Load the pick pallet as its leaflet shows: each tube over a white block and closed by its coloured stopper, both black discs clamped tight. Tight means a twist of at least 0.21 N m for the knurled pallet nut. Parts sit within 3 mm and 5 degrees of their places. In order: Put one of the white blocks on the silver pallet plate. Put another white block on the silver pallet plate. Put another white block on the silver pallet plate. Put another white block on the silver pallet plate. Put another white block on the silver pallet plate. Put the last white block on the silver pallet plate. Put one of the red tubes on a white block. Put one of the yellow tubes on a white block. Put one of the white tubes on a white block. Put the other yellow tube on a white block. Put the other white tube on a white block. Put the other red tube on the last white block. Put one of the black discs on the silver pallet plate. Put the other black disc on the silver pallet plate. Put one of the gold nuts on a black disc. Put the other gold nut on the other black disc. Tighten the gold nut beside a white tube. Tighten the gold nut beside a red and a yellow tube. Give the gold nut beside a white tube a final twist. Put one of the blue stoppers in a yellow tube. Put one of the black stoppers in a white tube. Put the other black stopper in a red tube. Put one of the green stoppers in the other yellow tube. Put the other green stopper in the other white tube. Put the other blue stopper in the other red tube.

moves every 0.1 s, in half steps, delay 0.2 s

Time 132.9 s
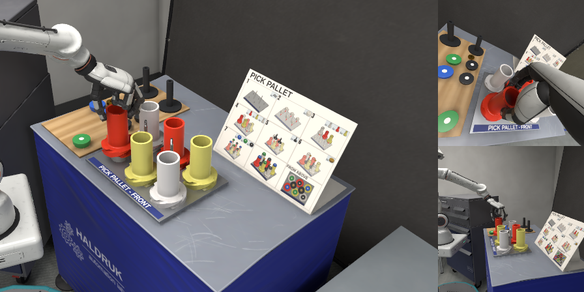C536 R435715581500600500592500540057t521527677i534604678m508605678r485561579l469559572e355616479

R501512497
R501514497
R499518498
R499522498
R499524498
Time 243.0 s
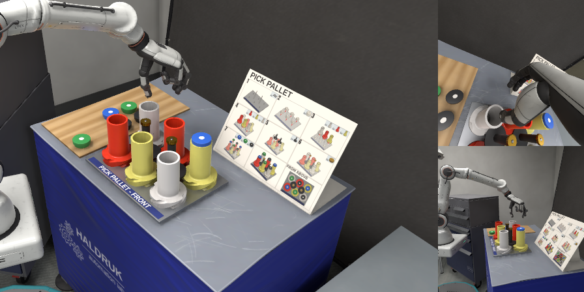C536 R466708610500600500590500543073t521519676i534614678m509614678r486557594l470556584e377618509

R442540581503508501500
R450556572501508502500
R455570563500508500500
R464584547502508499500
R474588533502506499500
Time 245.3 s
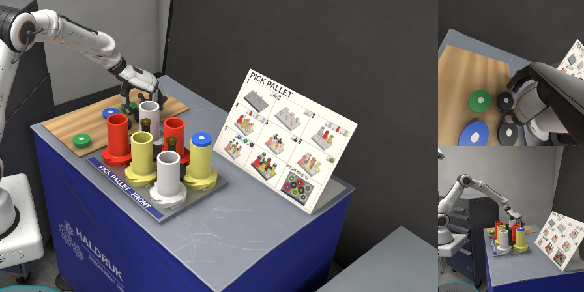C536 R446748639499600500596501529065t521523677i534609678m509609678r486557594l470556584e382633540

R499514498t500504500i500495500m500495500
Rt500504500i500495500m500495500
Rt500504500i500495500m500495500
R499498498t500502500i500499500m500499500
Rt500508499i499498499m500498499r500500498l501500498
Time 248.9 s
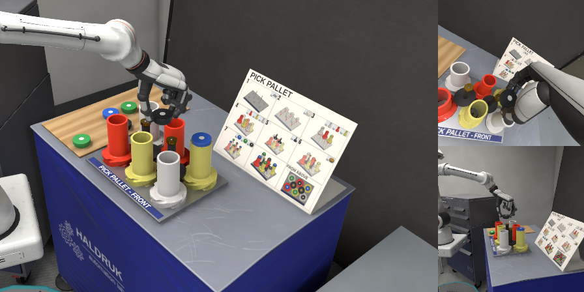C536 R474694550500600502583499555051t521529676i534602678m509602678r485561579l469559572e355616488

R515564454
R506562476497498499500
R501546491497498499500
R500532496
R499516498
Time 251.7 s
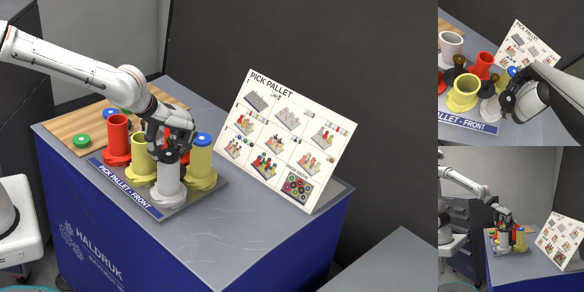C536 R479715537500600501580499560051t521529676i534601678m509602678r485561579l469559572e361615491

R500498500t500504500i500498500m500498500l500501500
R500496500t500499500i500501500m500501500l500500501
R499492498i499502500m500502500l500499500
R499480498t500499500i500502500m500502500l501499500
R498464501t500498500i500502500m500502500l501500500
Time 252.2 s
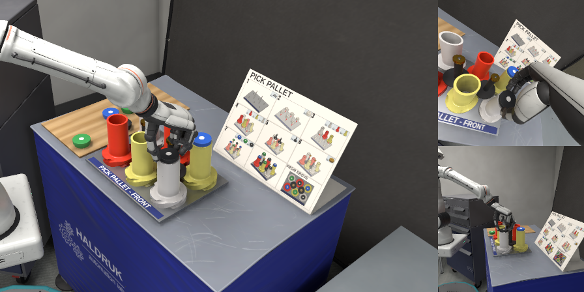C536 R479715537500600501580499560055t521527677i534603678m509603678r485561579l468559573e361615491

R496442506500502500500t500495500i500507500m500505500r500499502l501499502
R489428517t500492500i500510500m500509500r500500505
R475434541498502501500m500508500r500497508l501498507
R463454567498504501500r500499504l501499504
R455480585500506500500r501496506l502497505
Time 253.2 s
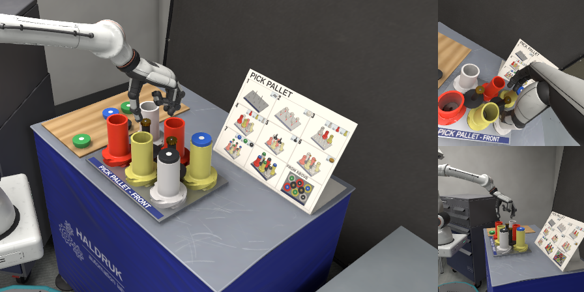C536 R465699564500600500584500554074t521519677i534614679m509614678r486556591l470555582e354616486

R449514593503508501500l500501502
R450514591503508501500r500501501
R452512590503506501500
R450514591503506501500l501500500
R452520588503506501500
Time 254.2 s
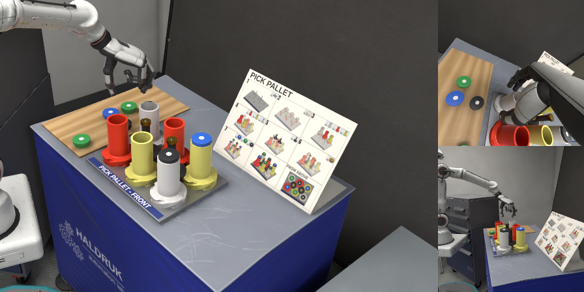C536 R437713615500600499591501541074t521519677i534614679m509614678r486557594l470555585e369617507

R479588535503506501500t500501500
R487590524
R492580512502502499500
R497564503502502499500
R499546498503502501500
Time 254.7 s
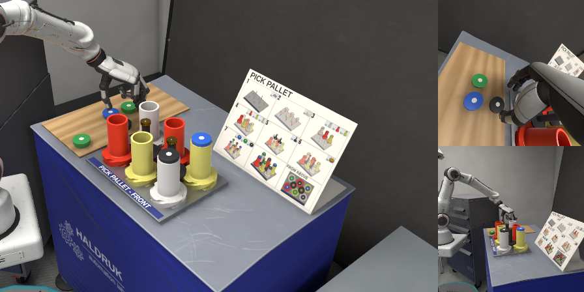C536 R432735625500600499593501537073t521519677i534614679m509614678r486557594l470555585e373621520

R499530498
R500512496502500499500
R500502496
hold
R499498498
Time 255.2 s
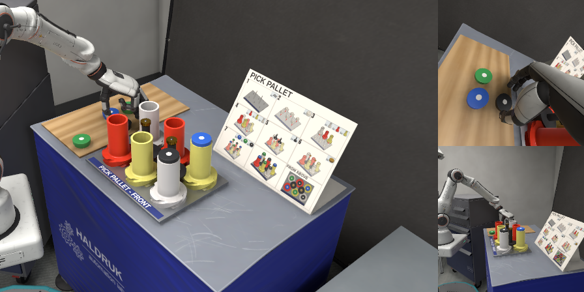C536 R431745625500600500593501536073t521519677i534614679m509614678r486557594l470555585e375623526

R499500498t500503500i500497500m500497500
R497508497t500505500i500495500m500495500
R496518495i500494500m500494500
R499526496t500504500i500494500m500494500
R499530498t500504500i500494500m500494500
R499524498t500504500i500493500m500494500
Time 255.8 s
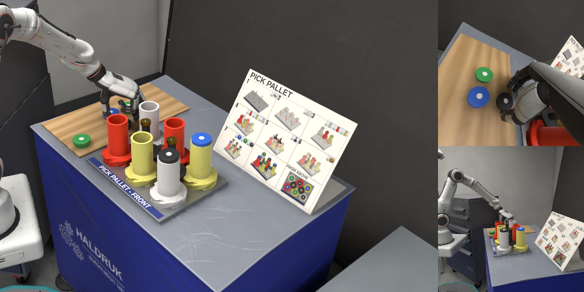C536 R431747625500600500594500535065t521523677i534609679m509609678r486557594l470555585e375624527

R499514498t500504500i500493500m500494500
R499508496t500500499i500493500m500499500
Rt500504499i500498499m500499499
Rt501510499i499497499m500497499r500500497l500500497
Rt501517498i499494498m500493498r500500496l501500496
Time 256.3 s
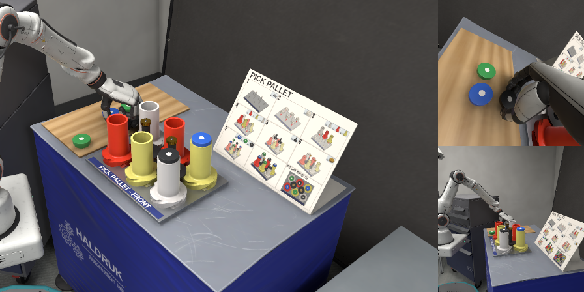C536 R431753625500600500594500535054t521526677i534600679m509601678r486557594l470555585e376625530

Rr500500496
Rt501516497i499491498m500492498r500500496l501501496
Rr500500496
Rr500500496l501501497
R501496497r500501496l500501497
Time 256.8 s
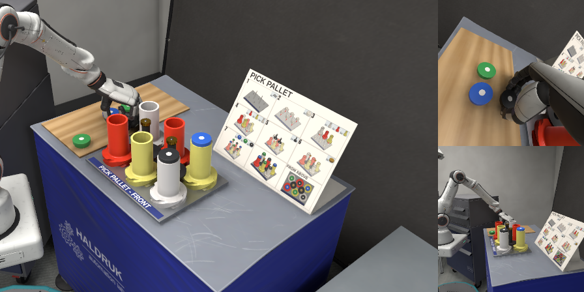C536 R431753625500600500594500535051t521528677i534600678m509601678r486557589l470556580e376625530

R501482497
R499462498r499501496l500501497
R499436498
R499418498r499501497l500501497
R502404495
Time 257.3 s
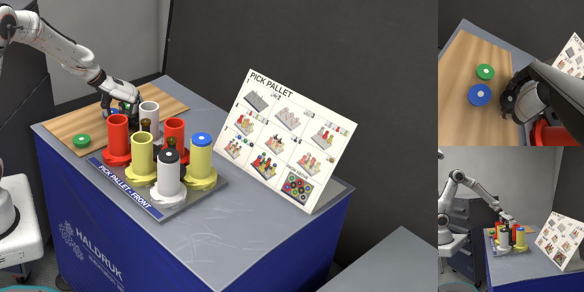C536 R431749624500600500594500535051t521528676i534600678m509601678r486558583l470558575e375624528

R507394491t502516498r500502498l500501499
R517396483
R528400473
R542410459r499502499
R553426448
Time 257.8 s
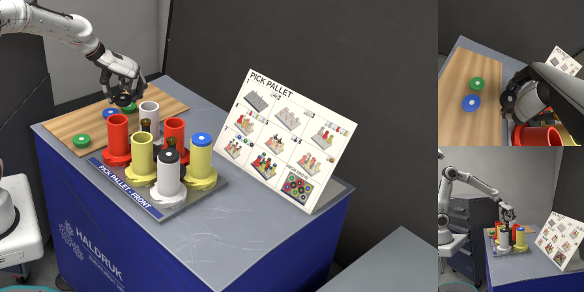C536 R433724623500600500593500536051t521528677i534600678m509601678r486560580l469559572e371619516

R563444439500502500500
R571458433
R576474429
R577488427
R577496425
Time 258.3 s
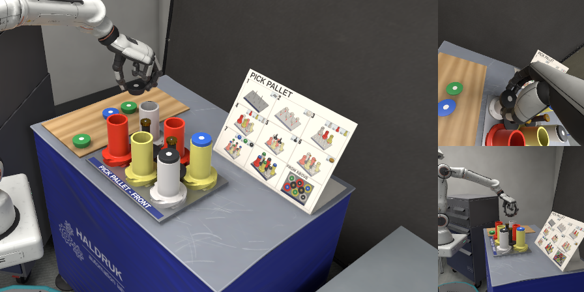C536 R448705609499600501594500535051t522528677i534600678m509601678r485561579l469559572e370617504

R575496425
R576498427
R571504433
R553520448
R536532463
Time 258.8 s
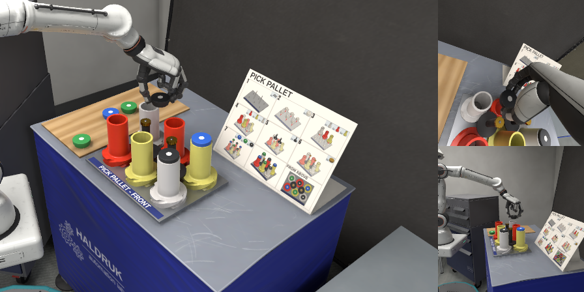C536 R472704587499600501594501535051t522528677i534600678m509601678r485561579l469559572e371616499

R518534480
R505528492
R499514496
hold
hold
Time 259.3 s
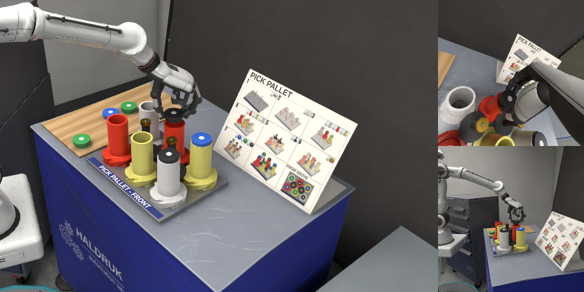C536 R479712581499600501594501535051t522528677i534600678m509601678r485561579l469559572e374617500

hold
R499500498
R503502501
R505504502
R504506500
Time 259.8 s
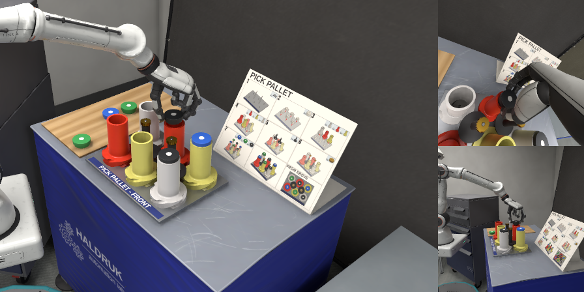C536 R479712581500600501594500535051t522528677i534600678m509601678r485561579l469559572e374617501

R501506497
R499506496
R499508496
R499508498
R499508498
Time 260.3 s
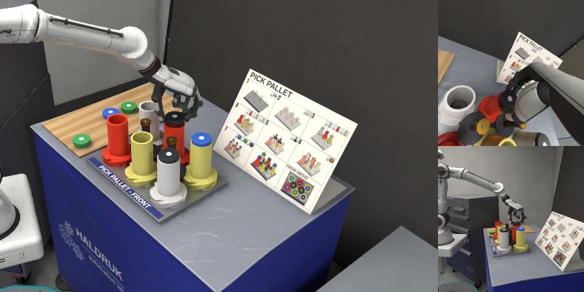C536 R480715581500600500594500535051t522528677i534600678m509601678r485561579l469559572e375617501

R499506498
R499506498
hold
Rt500516497
hold
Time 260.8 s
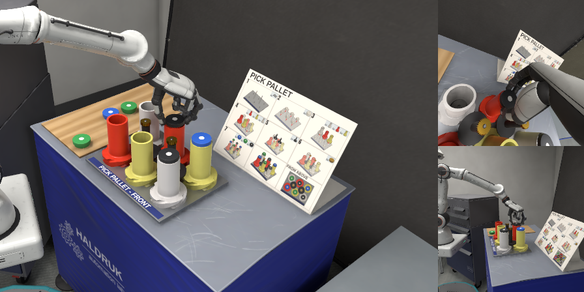C536 R480717581500600500594500535051t522528677i534600678m509601678r485561579l469559572e376617502

R499500498
hold
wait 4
R499498498t501510499i499495500m500495499
R499496498t500502500i500499500m500499500
Rt500499500i500501500m500501500
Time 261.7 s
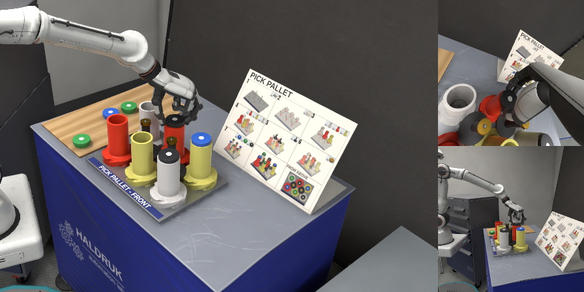C536 R480717581500600500594500535051t521528677i534600678m509601678r485561579l469559572e376617502

R499492496t500499500i500502500m500502500
R499480496t500498500i500502500m500502500
R497462499t500498500i500502500m500502500
R492440501t500494500i500508500m500507500r500498503l501498503
R480426503498502501500t500493500i500511500m500510500r500499505l501497504
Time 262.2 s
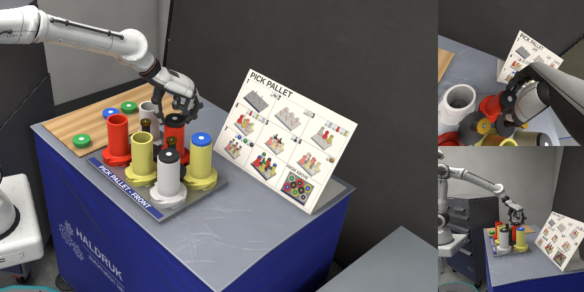C536 R480714581500600501594500535056t521525677i534602678m509604678r485561579l469559572e374617501

R452434507t500495500r501496507l501497507
R420456515501502502500r501498508l500499505
R403486519501504502500r500500505
R399510520t501500500r499501505l501500502
R396524519499502503500r500500503l501500502
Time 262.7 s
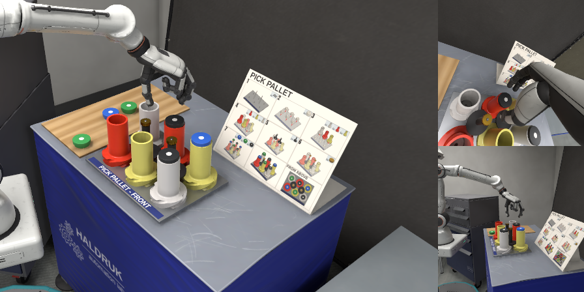C536 R470700583500600501594500534074t521519677i534613678m509614678r486557588l469556579e367616496

R396526519499504503500r500500503l501500502
R394526520499504503500r500499502l500500503
R397524521499504503500
R397526521499504503500
R399530520500504504500
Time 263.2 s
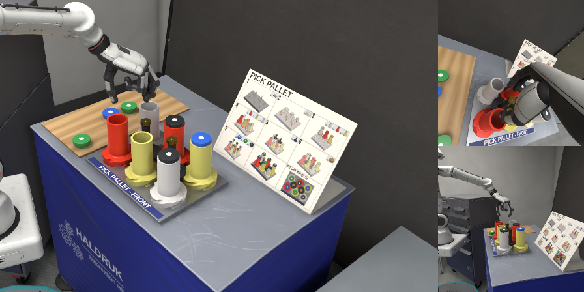C536 R442704589500600500596499530074t521519677i534614678m509614678r486558593l470556583e360615487

R403540519
R408550517500502504500
R416566516499504503500
R428578514499504503500
R446586509
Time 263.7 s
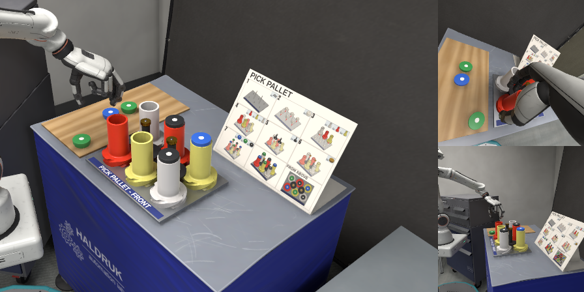C536 R412715595501600500597499525074t522519677i534614678m509614678r486557594l469556584e362615487

R462588506501502504500
R477582502
R489568500501502502500
R495550498
R497532497501500502500
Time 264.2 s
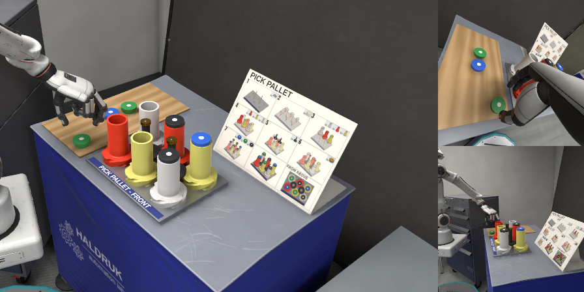C536 R401736597500600500597500523074t522519677i534614678m509614678r486557594l469556584e363616498

R499514498
R501504497
hold
hold
R501510497t500503500i500496500m500496500
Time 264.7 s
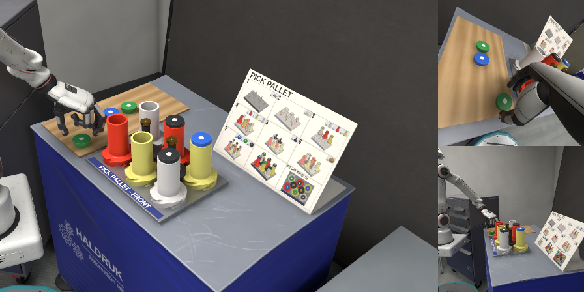C536 R401744597499600499598501522074t522519677i534614678m509614678r486557594l469556584e363616503

R500522496t500505500i500494500m500494500
R500530496t500505500
R501530497502500499500t500505500i500494500m500494500
R502524499t500504500i500493500m500494500
R501516497t500504500i500494500m500494500
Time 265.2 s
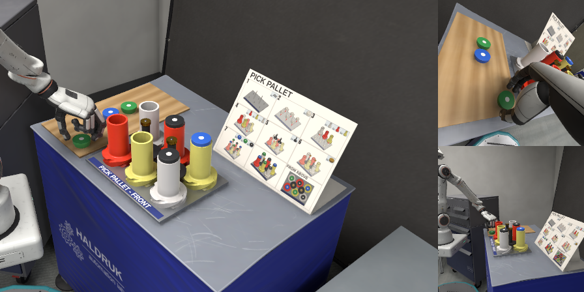C536 R401750597499600499598501522063t522523677i534608678m509608678r486557594l469556584e364617506

R501508497t500504500i500493500m500494500
Rt499500500i500498500m500498500
Rt500506499i499497499m500498499r500500499
Rt501512498i499495499m500496498r500500496l501500496
R499500498t501517497i499492498m500493497l501501496
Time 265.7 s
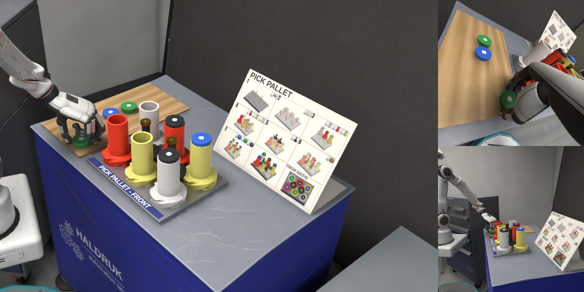C536 R401753597500600500598500522054t521526677i534601679m509601679r486557594l469556584e364617509

Rr500500496l501501496
Rt501516497i499491498m500492498r500500496l501501497
Rr500500496l501501497
R501496497r500501496l500501497
R501482497r500501496l500501497
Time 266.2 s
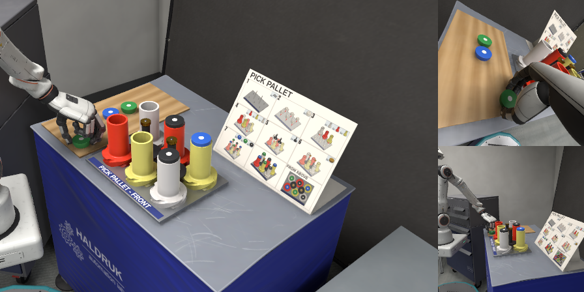C536 R401753597500600500598500522051t521528677i534600678m509601678r486557588l470557579e364617509

R499462498
R501436497r500501496l500501497
R505416496
R512402491
R520396486r499502498l500500499
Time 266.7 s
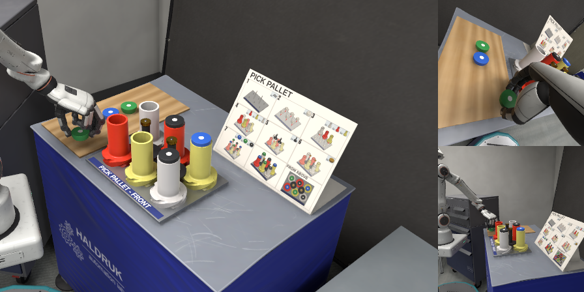C536 R401743597500600501598500522051t521528676i534600678m509601678r486558582l469559574e363616503

R532398477
R544406469
R558420460r500502499
R569430451
R577444444
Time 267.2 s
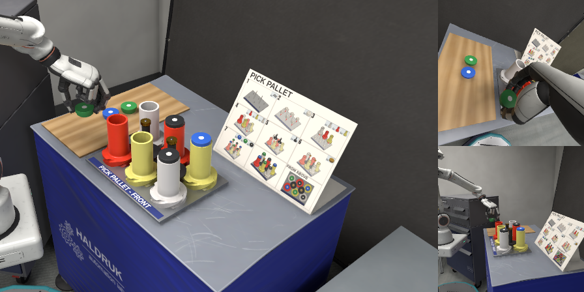C536 R409716591499600501597501523051t521528676i534600678m509601678r486560580l469559573e361616484

R581456442
R587466440
R589474440
R590478437499502498500
R590482437
